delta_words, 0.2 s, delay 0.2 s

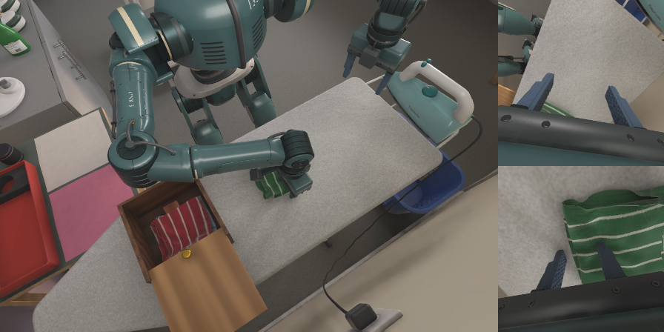R 63 680 275, -1 100 3, -48 -3 88, 48. L 251 519 483, 0 100 0, 76 0 -65, 80. Base. Camera 813, -5 90 44, 100 6 0

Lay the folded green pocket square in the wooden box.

R left 7 down 5 away 11 tipaway 2 tipleft 1 close 40 L near 1 open 1 B500500500
